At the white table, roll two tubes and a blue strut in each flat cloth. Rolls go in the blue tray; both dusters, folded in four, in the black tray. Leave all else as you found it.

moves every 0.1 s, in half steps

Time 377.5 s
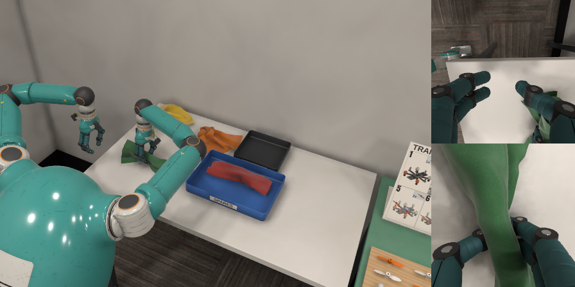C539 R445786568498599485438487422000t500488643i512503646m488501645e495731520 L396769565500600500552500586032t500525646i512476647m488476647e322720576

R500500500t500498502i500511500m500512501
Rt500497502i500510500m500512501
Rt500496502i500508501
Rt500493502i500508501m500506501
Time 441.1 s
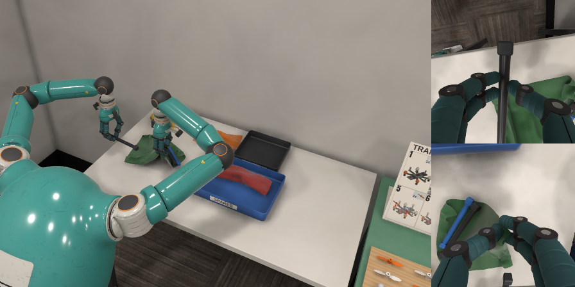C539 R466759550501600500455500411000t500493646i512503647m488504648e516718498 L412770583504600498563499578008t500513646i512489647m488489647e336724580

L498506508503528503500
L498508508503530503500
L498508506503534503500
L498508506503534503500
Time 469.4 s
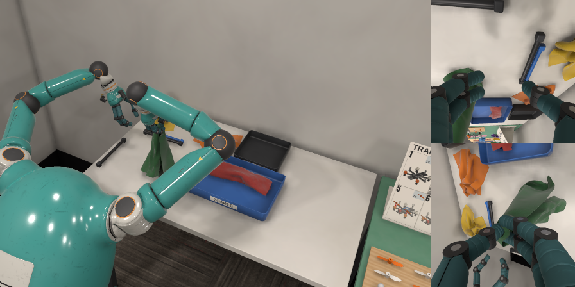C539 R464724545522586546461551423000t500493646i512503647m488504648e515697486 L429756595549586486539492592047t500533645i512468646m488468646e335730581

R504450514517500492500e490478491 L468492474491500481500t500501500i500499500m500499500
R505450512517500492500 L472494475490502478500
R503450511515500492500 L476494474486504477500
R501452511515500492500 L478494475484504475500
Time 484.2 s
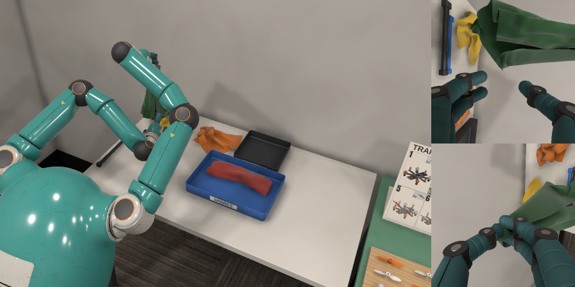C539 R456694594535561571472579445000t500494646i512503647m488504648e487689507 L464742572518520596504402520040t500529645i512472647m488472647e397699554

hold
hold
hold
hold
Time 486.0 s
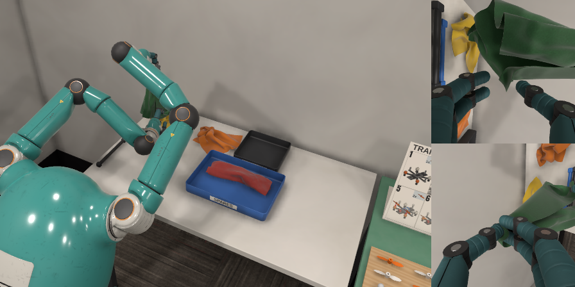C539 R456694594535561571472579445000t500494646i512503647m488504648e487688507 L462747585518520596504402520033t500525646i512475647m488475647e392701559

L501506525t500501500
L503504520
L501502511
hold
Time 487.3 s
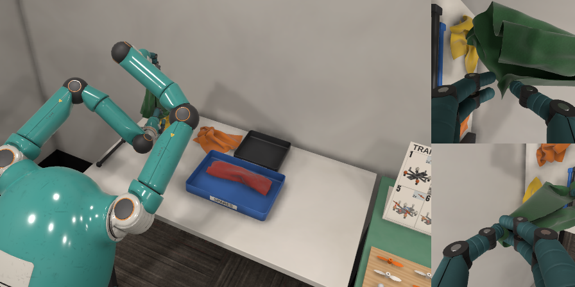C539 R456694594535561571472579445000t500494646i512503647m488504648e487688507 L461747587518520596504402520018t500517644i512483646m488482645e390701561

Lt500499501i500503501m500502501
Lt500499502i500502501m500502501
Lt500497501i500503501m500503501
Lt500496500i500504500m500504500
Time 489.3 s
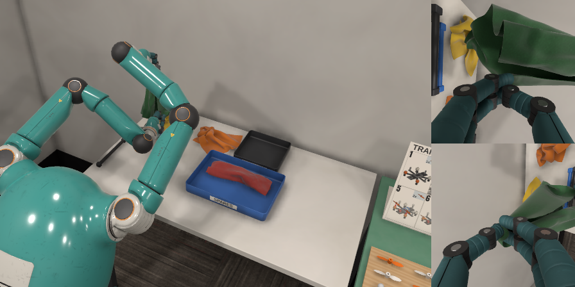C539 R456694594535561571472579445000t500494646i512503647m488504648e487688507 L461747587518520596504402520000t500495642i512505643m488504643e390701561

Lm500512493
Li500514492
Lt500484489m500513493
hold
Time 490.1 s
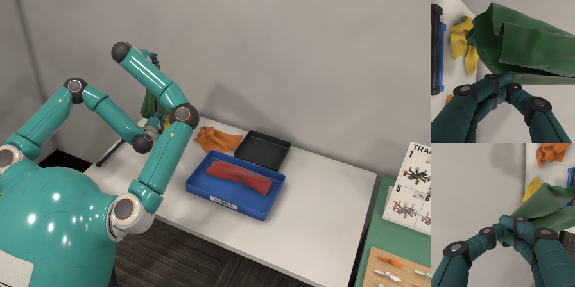C539 R456694594535561571472579445000t500494646i512503647m488504648e487688507 L461747586518520596504402520000t500494641i512505644m488504644e390701561

hold
Lm500514492
hold
hold
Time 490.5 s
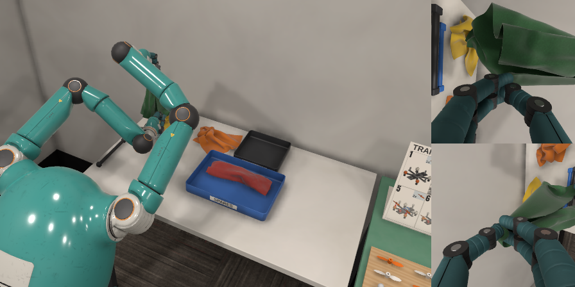C539 R456694594535561571472579445000t500494646i512503647m488504648e487688507 L461747586518520596504402520000t500493642i512504644m488504644e390701561

Li500515491
hold
hold
hold
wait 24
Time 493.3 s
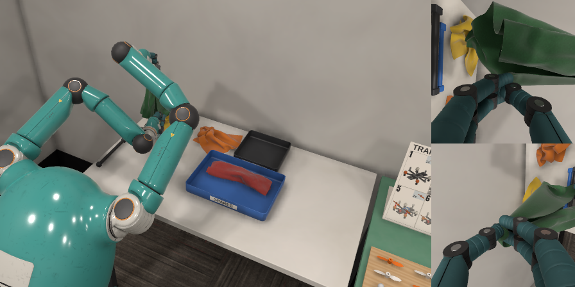C539 R456694594535561571472579445000t500494646i512503647m488504648e487688507 L461747586518520596504402520000t500493641i512505644m488504644e390701561

hold
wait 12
Lt500486490i500513492m500512492
Lt500499498i500499498m500499498
Lt500518503i500483502m500483502
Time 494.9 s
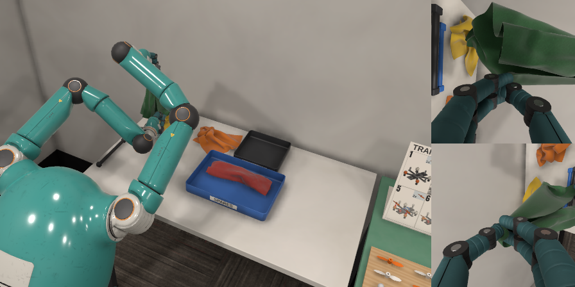C539 R456694594535561571472579445000t500494646i512503647m488504648e487688507 L461747586518520596504402520000t500493641i512504644m488504644e390701561

Lt500531504i500477502m500478502
Lt500526505
Lt500532508m500480505
Lt500544505i500508499m500508499
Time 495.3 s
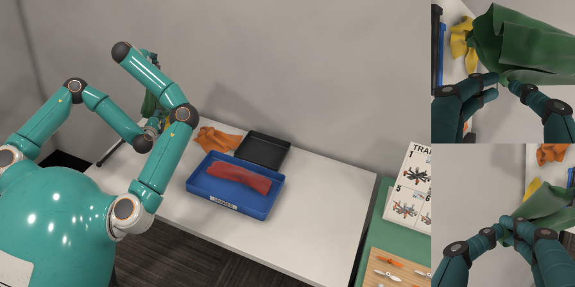C539 R456694594535561571472579445000t500494646i512503647m488504648e487688507 L461747586518520596504402520018t500520646i512484646m488484646e390701561

Lt500521503i500498501m500498501
Lt500496497i500490501m500490501
Lt500483496
hold
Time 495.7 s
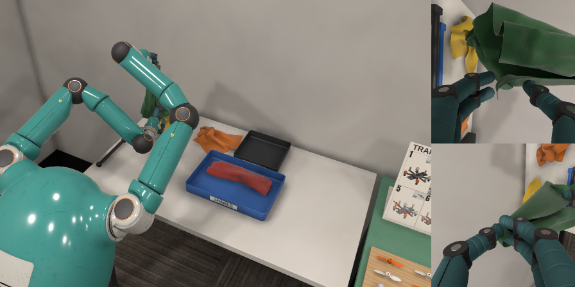C539 R456694594535561571472579445000t500494646i512503647m488504648e487688507 L461747586518520596504402520036t500535648i512482646m488481647e390701561

Lm500496500
hold
hold
hold
hold
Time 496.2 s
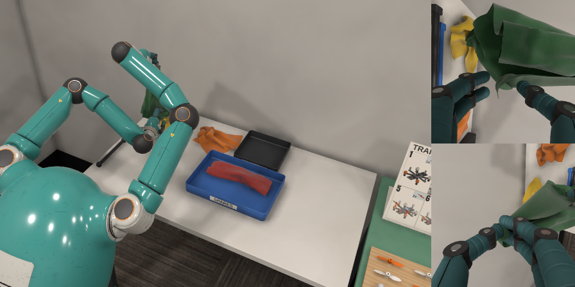C539 R456694594535561571472579445000t500494646i512503647m488504648e487688507 L461747586518520596504402520034t500526645i512475647m488475647e390701561

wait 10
L501502504i500501500m500501500
L504504507t500495499i500505499m500505499
L505506512t500497500i500503500m500503500
L505506512t500495499i500504499m500505499
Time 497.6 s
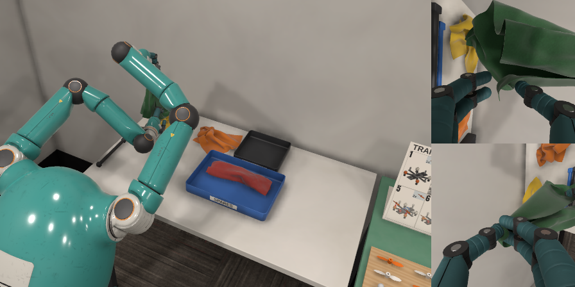C539 R456694594535561571472579445000t500494646i512503647m488504648e487688507 L462748588518520596504402520028t500523645i512478646m488478646e390702561

L504506514t500500501i500500501m500500501
L504506514i500499500m500499500
L505506512i500499500m500499500
L504504509
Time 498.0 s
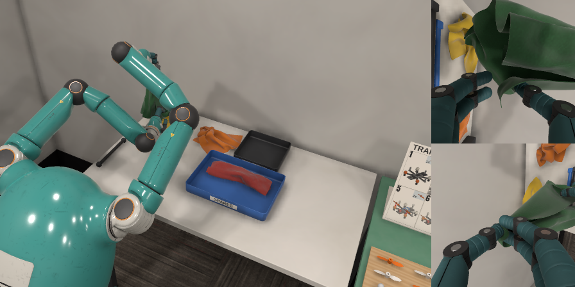C539 R456694594535561571472579445000t500494646i512503647m488504648e487688507 L463749591518520596504402520028t500523646i512478647m488478647e391703562

hold
hold
L500500500
hold
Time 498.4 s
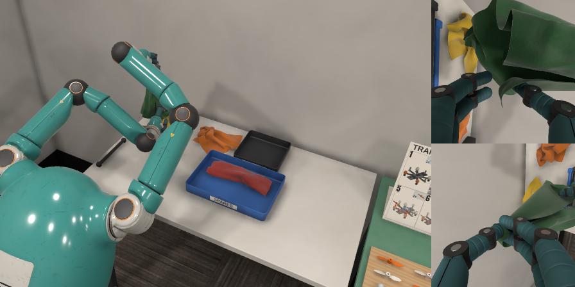C539 R456694594535561571472579445000t500494646i512503647m488504648e487688507 L463749591518520596504402520028t500523646i512478646m488478646e391703562

hold
Lt500495500i500504500m500504500
L498500499t500494500m500505500
L498500501t500494500i500504500
L498500501t500494500i500504500m500505500
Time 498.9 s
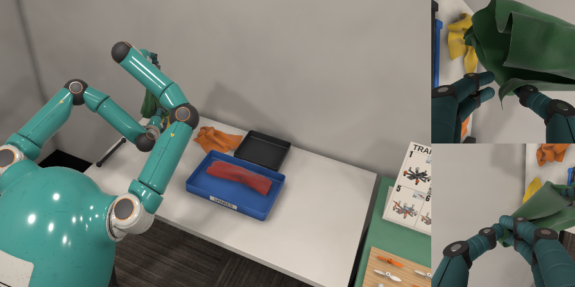C539 R456694594535561571472579445000t500494646i512503647m488504648e487688507 L463749591518520596504402520019t500518646i512482646m488482646e390703562

Lt500494500i500504500m500505500
Lt500494500i500504500m500505500
Lt500494500i500504500m500505500
Lt500494500i500504500m500505500
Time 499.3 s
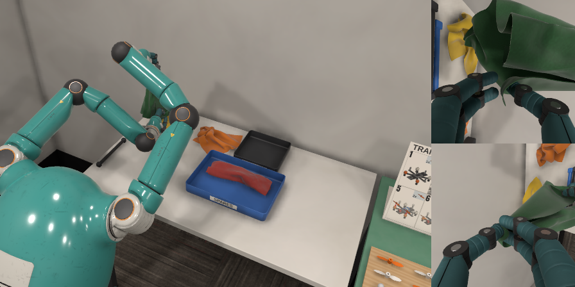C539 R456694594535561571472579445000t500494646i512503647m488504648e487688507 L462750591518520596504402520007t500511646i512486646m488488647e390703562

Lt500494500i500504500m500505500
Lt500494500i500504500m500505500
Lt500494500i500505500m500505500
Li500505500m500505500
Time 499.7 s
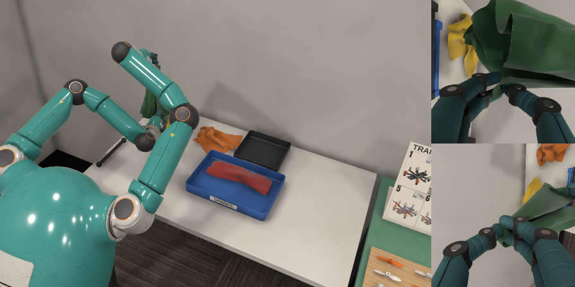C539 R456694594535561571472579445000t500494646i512503647m488504648e487688507 L462749591518520596504402520000t500505646i512490646m488492647e390703562

Li500505500m500506499
Li500505500m500507499
Li500506500
Li500507499
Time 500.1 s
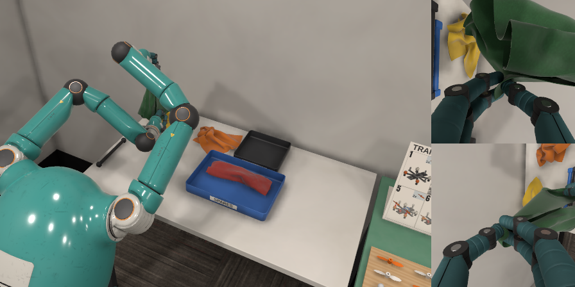C539 R456694594535561571472579445000t500494646i512503647m488504648e487688507 L462749591518520596504402520000t500505647i512493648m488495648e390703562

Lt500491496i500506497m500507497
Lt500481490i500513493m500514493
Lt500472482i500520488m500521488
Lt500471481i500523488m500523487
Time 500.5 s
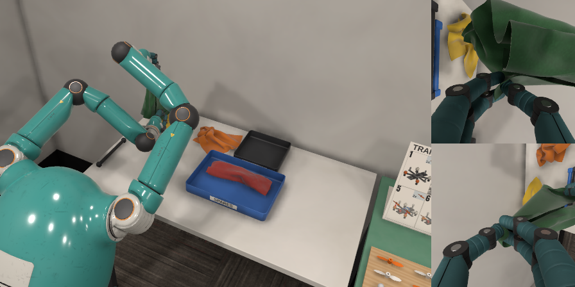C539 R456694594535561571472579445000t500494646i512503647m488504648e487688507 L462749591518520596504402520000t500504647i512494647m488497647e390703562

Li500522488
hold
hold
hold
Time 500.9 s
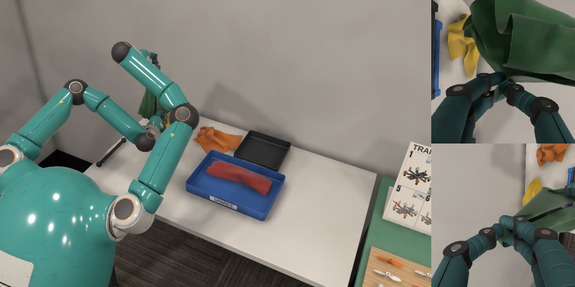C539 R456694594535561571472579445000t500494646i512503647m488504648e487688507 L462749591518520596504402520000t500502646i512495647m488498647e390703562

hold
hold
hold
hold
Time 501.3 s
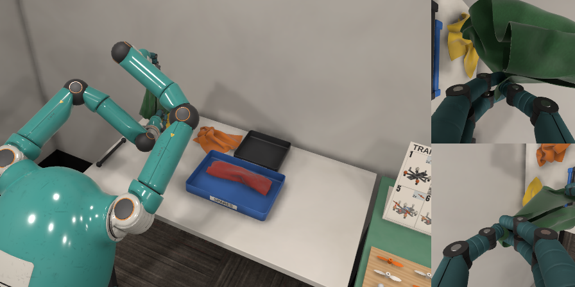C539 R456694594535561571472579445000t500494646i512503647m488504648e487688507 L462749591518520596504402520000t500502645i512495647m488498646e390703562

hold
hold
hold
hold
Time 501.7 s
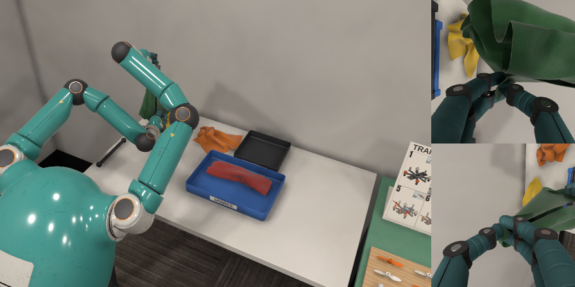C539 R456694594535561571472579445000t500494646i512503647m488504648e487688507 L462749591518520596504402520000t500502645i512495647m488499646e390703562

hold
hold
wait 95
R506500502 L496498491498502501500
R512500503 L495494482496504501500
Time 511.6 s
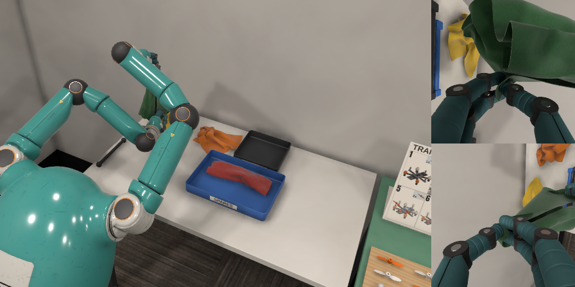C539 R457694594535561571472579445000t500494646i512503647m488504648e487688507 L462749591519521596504402521000t500502645i512495647m488498646e390703562

R515498504499500502500 L493490475494506500500
R515498504 L493488473493506502500
R516500501 L491486473493506502500
R517500499500502500500 L489484474494506500500
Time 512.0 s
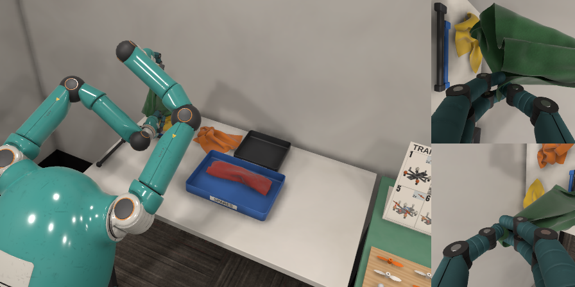C539 R460694594534562571471578445000t500494646i512503647m488504648e489689506 L460747585523526594506403525000t500502645i512495647m488498646e387700562

R518500495 L487484471493506502500e482476497
R519502493e516498488 L485482471491506502500
R520504489e519498485 L485478473489510501500
R522502488 L483476472487512501500
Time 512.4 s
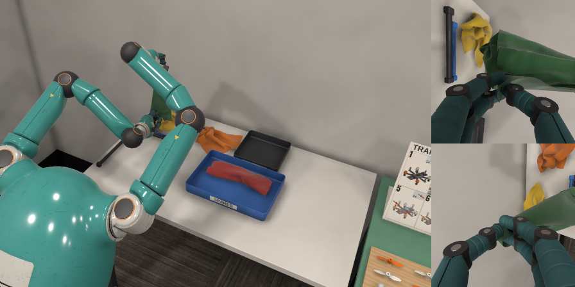C539 R464694593535562571471579446000t500494646i512503647m488504648e492689504 L458743579528532591509405531000t500502645i512495647m488498646e382695562

R522504488 L477474473486514498500
R522504488 L474470476484514498500
R522506488 L471468479484514498500
R524506488 L470466481484514499500
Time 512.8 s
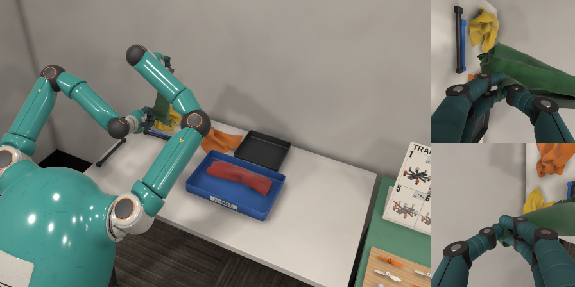C539 R469695590535562571471579446000t500494646i512503647m488504648e497690501 L452737573537541583511409540000t500502645i512495647m488498646e371691565

R522508488 L473464486484514498500
R522508488 L473462492485510496500
R518510487 L474462497485506496500
R519512485 L471460500487504496500e451506511
